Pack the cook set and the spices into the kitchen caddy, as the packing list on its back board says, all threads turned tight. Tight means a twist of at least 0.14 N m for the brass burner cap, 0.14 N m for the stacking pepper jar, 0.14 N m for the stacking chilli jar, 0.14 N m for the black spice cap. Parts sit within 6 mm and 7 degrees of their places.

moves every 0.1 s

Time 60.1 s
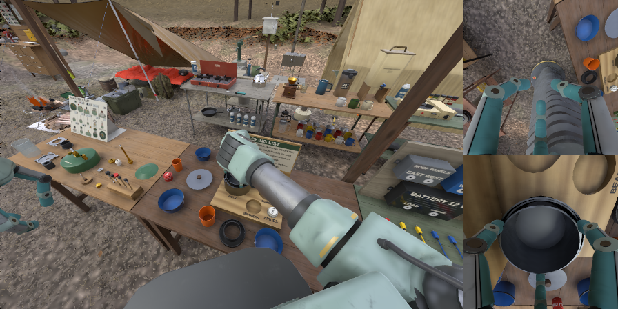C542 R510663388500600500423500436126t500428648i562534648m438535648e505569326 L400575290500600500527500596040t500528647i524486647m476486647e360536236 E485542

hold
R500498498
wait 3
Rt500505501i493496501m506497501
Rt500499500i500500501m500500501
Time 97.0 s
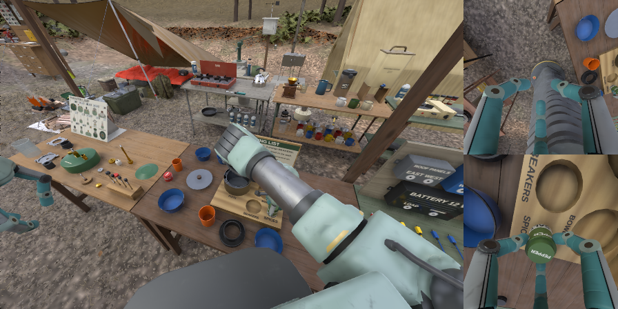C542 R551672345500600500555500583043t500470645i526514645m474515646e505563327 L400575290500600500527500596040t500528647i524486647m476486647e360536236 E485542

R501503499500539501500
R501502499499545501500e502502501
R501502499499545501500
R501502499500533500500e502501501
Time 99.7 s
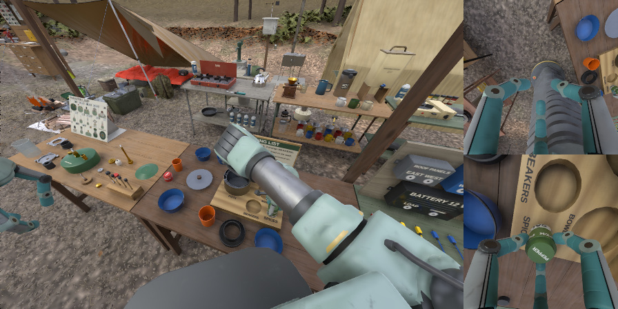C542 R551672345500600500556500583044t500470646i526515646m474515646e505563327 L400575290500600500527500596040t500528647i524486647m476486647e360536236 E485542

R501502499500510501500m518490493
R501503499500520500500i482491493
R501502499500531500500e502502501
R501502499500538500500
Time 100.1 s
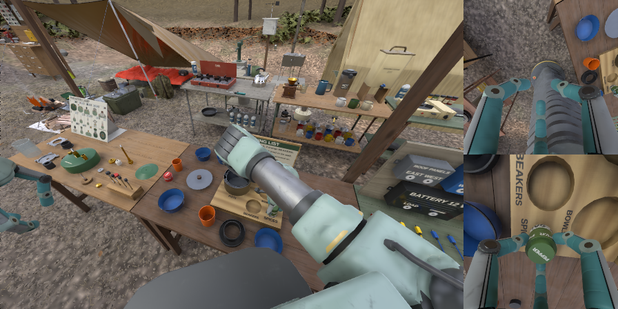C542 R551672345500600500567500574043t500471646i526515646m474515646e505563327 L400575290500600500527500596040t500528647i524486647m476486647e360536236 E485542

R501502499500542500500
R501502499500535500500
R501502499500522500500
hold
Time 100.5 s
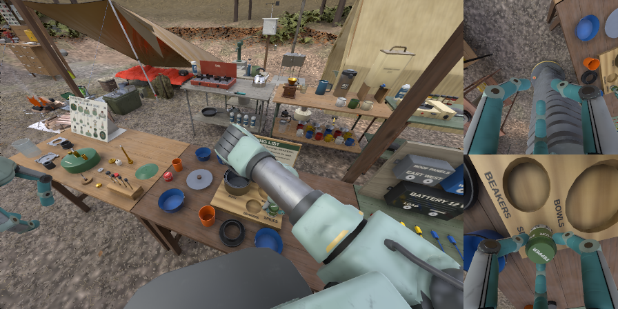C542 R551672346500600500593500537043t500471646i526515646m474515646e505563327 L400575290500600500527500596040t500528647i524486647m476486647e360536236 E485542

hold
hold
R501502499500501501500
hold
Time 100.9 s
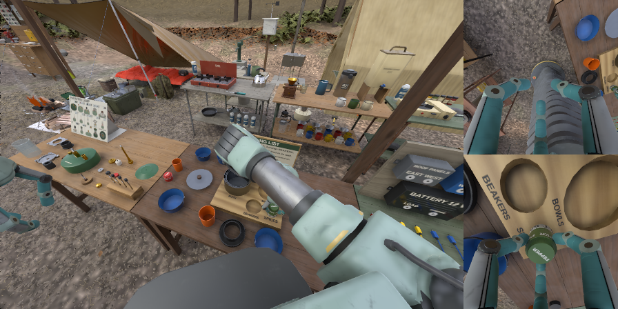C542 R551672346500600500594500535043t500471646i526515646m474515646e505563327 L400575290500600500527500596040t500528647i524486647m476486647e360536236 E485542

Rm517489493
Rt500510497i486493495m513491495
R501501499t500503499i495498499m505497499
R501499499t500499500i501500500m500501500
Rt500498500i502501500m499501500
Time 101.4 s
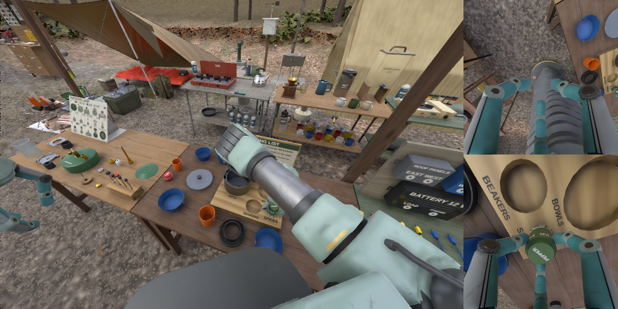C542 R551672346499600500594500534046t500469646i527515646m473516646e505563328 L400575290500600500527500596040t500528647i524486647m476486647e360536236 E485542

Rt500497500i503502500m498502500
R501498499t500497500m497502500
R501497499500499500500i502501500
R501497499500493500500t500498500e501496501
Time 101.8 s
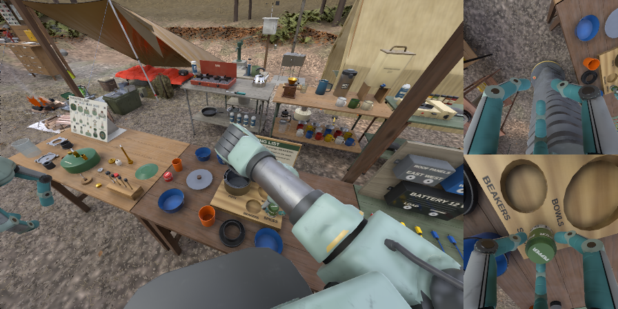C542 R551672345499600500594501534052t500466646i530517646m470518646e505563327 L400575290500600500527500596040t500528647i524486647m476486647e360536236 E485542

R502498499500485500500t500498500i502501500m499501500
R502499499500474500500m499500500
R502499499500465500500t500503501i497499501m503498501
R501499499500460500500t500510501i491495501m509494501e500500500
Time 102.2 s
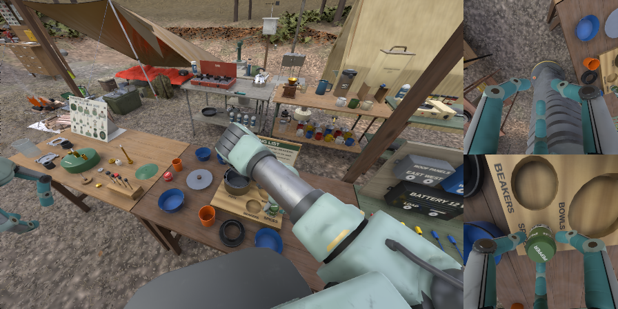C542 R551672345500600500582500557054t500465646i531518646m469518646e505563327 L400575290500600500527500596040t500528647i524486647m476486647e360536236 E485542

R501499499500460500500t500511500i490495500m510494500
R501499499500471500500t500502499i497498499m504498499
Rt500506497i491494496m510494495
R501501499t500512495i483490492m517490492
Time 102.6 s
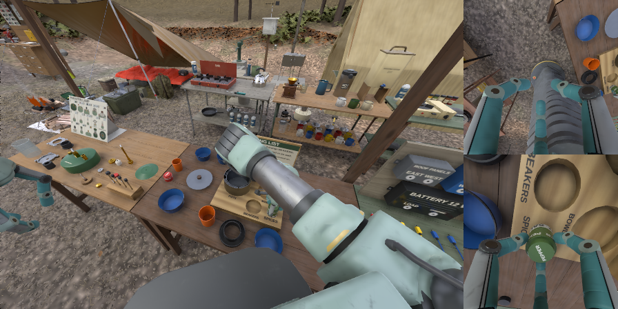C542 R551672345500600500556500583045t500469647i527515647m473515647e505563327 L400576290500600500527500596040t500528647i524486647m476486647e360536236 E485542

R501501500t500515494i481489491m519489491
R501502499500506500500i482490492
R501503499500515500500
R501503499500526500500
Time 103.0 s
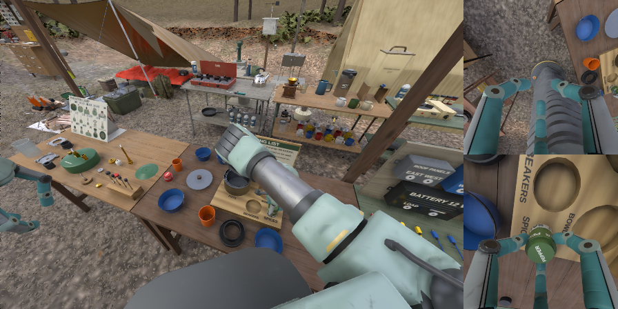C542 R551672345500600500560500580043t500470646i526515646m474515646e505563327 L400576290500600500527500596040t500528647i524486647m476486647e360536236 E485542

R501502499500536500500e502502501
R501502499500541501500
R501502499500542501500
R501502499500530500500
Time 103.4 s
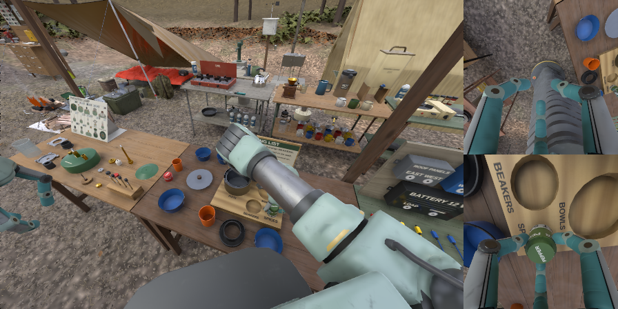C542 R551672346499600500588501548043t500470646i526514646m474515646e506563328 L400576290500600500527500596040t500528647i524486647m476486647e360536236 E485542

R501502499500517500500
hold
hold
hold
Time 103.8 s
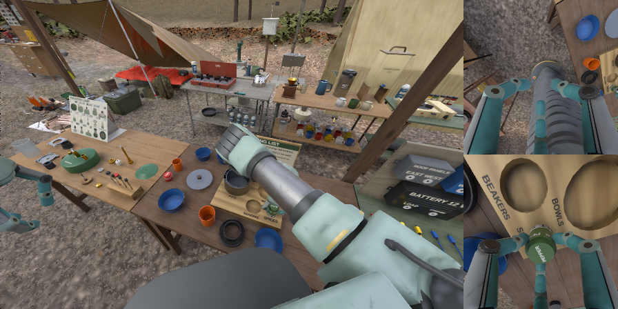C542 R551672346500600500594500535043t500470646i526515646m474515646e506563328 L400576290500600500527500596040t500528647i524486647m476486647e360536236 E485542

R501501499t500510497i486493495m514492495
R501499499t500503499i495498499m505497499
Rt500499500i501500500m499500500
Rt500498500i502501500m498501500
R501499499t500497500i503501500m498501500
R501498499500499500500t500496500i503502500m497502500
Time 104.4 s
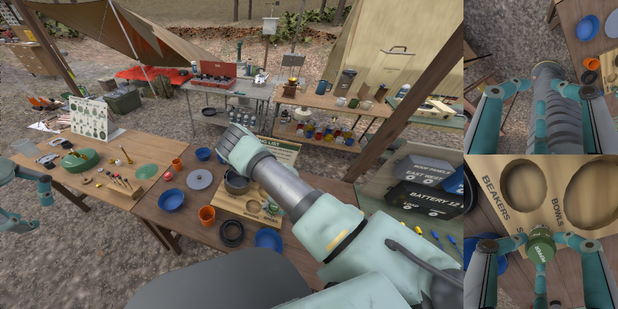C542 R551672345499600500594501534049t500467646i528516646m472516647e505563327 L400576290500600500527500596040t500528647i524486647m476486647e360536236 E485542

R501498499500493500500t500498500
R501498499500485500500t500499500i502502500m498502500e501497501
R501498499501474500500t500499500m498501500
R501499499501465500500t500503500i496498500m504498500
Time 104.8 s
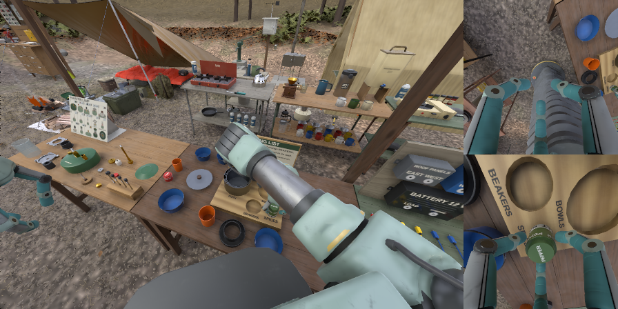C542 R551672345500600500588500548055t500465646i531518646m469518647e506562328 L400575290500600500527500596040t500528647i524486647m476486647e360536236 E485542

R501499499500459500500t500511500i490494500m510494500
R501499499500458500500t500508500i493496500m507496500e500500500
R501499499500470500500t500502499i496498498m505497498
R501500499500484500500t500507497i489493495m512493495
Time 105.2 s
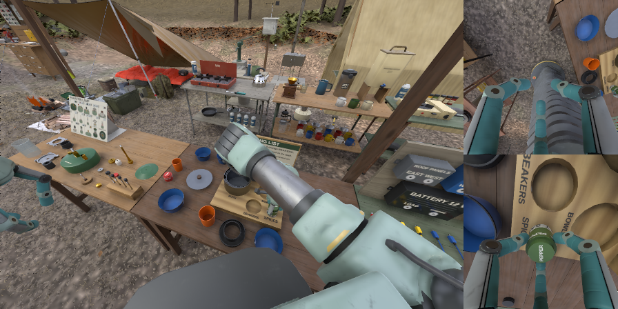C542 R551671345500600500558500582046t500470647i527516647m473516647e505562327 L400575290500600500527500596040t500528647i524486647m476486647e360535236 E485542

Rt500513495i482489492m519489491
R501501499500500501500t500514495i482490492
R501502499500507501500
R501503499500515500500
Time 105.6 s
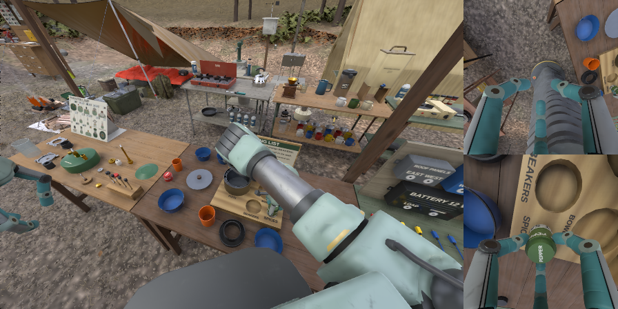C542 R551672345499600500555500583043t500470646i526514646m474515646e506563328 L400575290500600500527500596040t500528647i524486647m476486647e360535236 E485542

R501503499500526500500
R501503499500536500500
R501502499500542500500e502501501
R501502499500542500500
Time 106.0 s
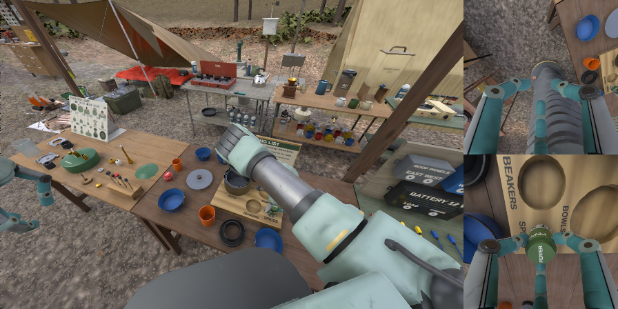C542 R551672346500600500577500563043t500470646i526514646m474515646e506563328 L400575290500600500527500596040t500528647i524486647m476486647e360536236 E485542

R501502499500531500500
hold
hold
hold
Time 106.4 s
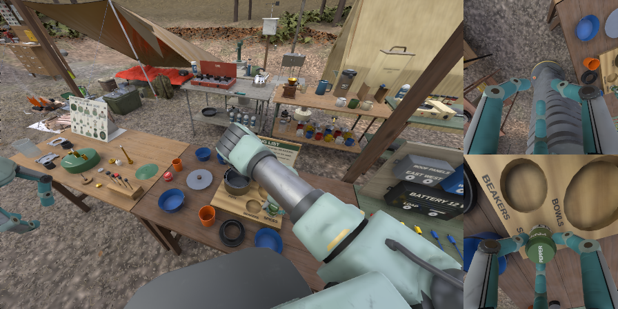C542 R551672346500600500594500535043t500470646i526514646m474515646e506563328 L400576290500600500527500596040t500528647i524486647m476486647e360536236 E485542

hold
R501501499t500510497i486494495m514492495
R501499499t500503499i495498499m505497499
Rt500499500i501500500m499500500
Rt500498500i502501500m498501500
R501499499t500497500i502501500m498501500
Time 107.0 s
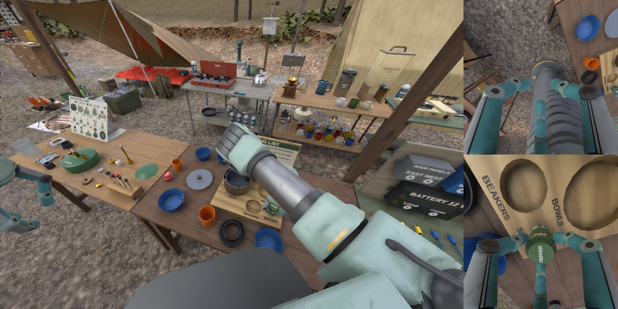C542 R551672346500600500594500535047t500469646i528515646m472516646e506563328 L400576290500600500527500596040t500528647i524486647m476486647e360536236 E485542

R501498499500499501500t500496500i503502500m497502500
R502498499500494500500t500497500
R502498499500486500500
R502498499500474500500t500499500i502501500m499501500
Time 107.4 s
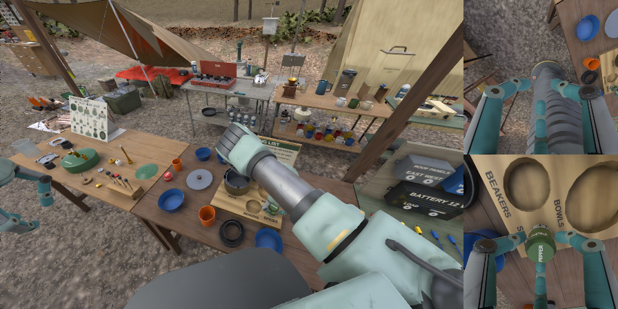C542 R551672345500600500590500544054t500465646i531517646m469518647e506563328 L400576290500600500527500596040t500528647i524486647m476486647e360536236 E485542

R501499499500463500500t500503501i497499501m504498500e500501500
R501499499500457500500t500511501i490495501m510494500
R501499499500457500500i490495500
R501499499500469501500t500507498i491495497m509495497
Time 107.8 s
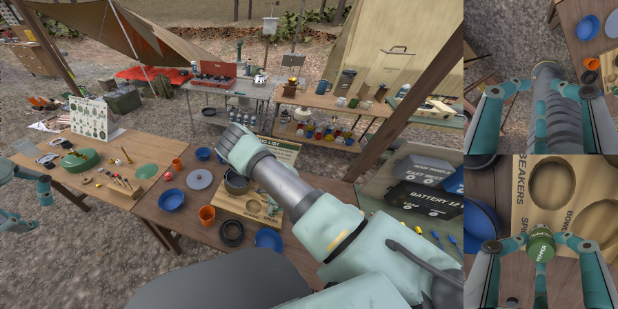C542 R551672345500600500564500577045t500470648i527516648m473516648e505562327 L400575290500600500527500596040t500528647i524486647m476486647e360536236 E485542

Rt500516492i478487488m523487488
Rt500527486i466480478m535480478
R501501499501500500500t500528485i465480477m535480477
R501502499501507500500
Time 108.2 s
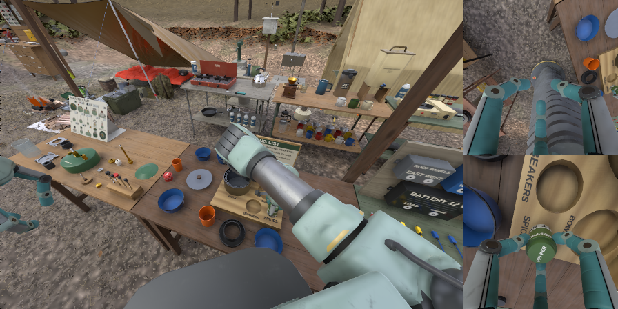C542 R551672345499600500553500585042t500472646i526515646m475515646e505563327 L400575290500600500527500596040t500528647i524486647m476486647e360535236 E485542

R501503499500515500500
R501503499500526500500t500527487e502502501
R501504499499537500500
R501504499500543500500
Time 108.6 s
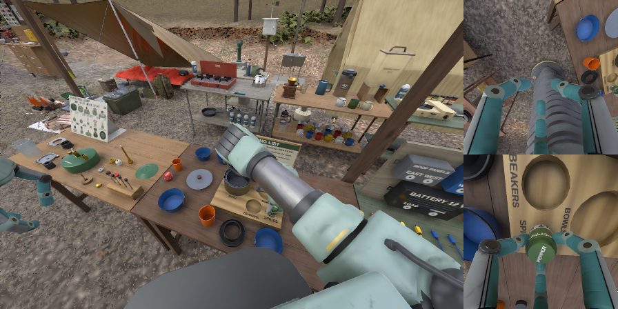C542 R551672346500600500577500564042t500471646i526514646m475515646e506563328 L400575290500600500527500596040t500528647i524486647m476486647e360536236 E485542

R501505499500544501500e504503502
R501505499500532501500
hold
hold
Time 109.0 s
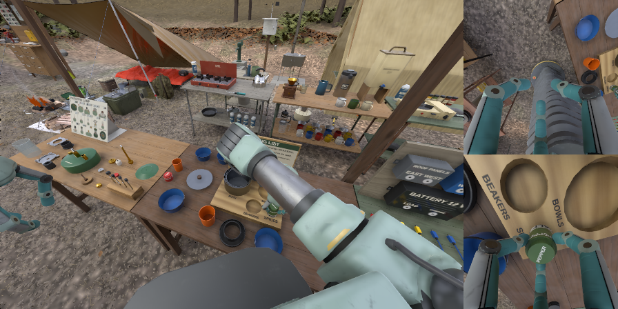C542 R551673346500600501593500536042t500471646i526514646m475515646e506563328 L400576290500600500527500596040t500528647i524486647m476486647e360536237 E485542

hold
hold
R501502499t500521491i472486485m527484485
R501500499t500507498i490495497m510494497
R501499499t500499500i501500500m500500501
